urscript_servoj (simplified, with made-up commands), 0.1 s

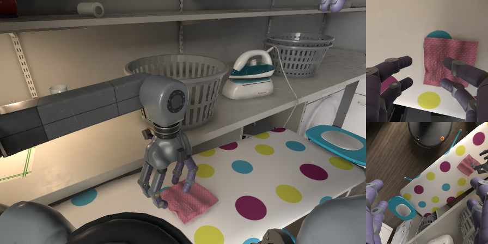R joints 159 28 -107 92 150 -106 -26, 449 -52 465, 0 0 -100, 0 100 0, 151, tips 22 -87 176, 22 87 176, -22 87 176, -22 -87 176. L joints 106 89 -105 125 -89 90 0, 432 307 28, 0 0 -100, 81 -59 0, 53, tips 22 36 176, 22 -36 176, -22 -36 176, -22 36 176. Torso joints 596. Camera 15 187 464, 86 17 -47, 19 -98 -1
right: servoj([2.7685, 0.4920, -1.8697, 1.6106, 2.6211, -1.8546, -0.4591])
right: rq_move(0)
right: set_thumb([0.022, -0.087, 0.176])
right: set_index([0.022, 0.087, 0.176])
right: set_middle([-0.022, 0.087, 0.176])
right: set_ring([-0.022, -0.087, 0.176])
left: servoj([1.8492, 1.5477, -1.8331, 2.1775, -1.5585, 1.5779, -0.0018])
left: rq_move(165)
left: set_thumb([0.022, 0.036, 0.176])
left: set_index([0.022, -0.036, 0.176])
left: set_middle([-0.022, -0.036, 0.176])
left: set_ring([-0.022, 0.036, 0.176])
set_torso([0.596])

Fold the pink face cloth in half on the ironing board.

left: servoj([1.8699, 1.4714, -1.7857, 2.1373, -1.5024, 1.6257, 0.0338])
left: rq_move(164)
left: set_thumb([0.022, 0.037, 0.176])
left: set_middle([-0.022, -0.037, 0.176])
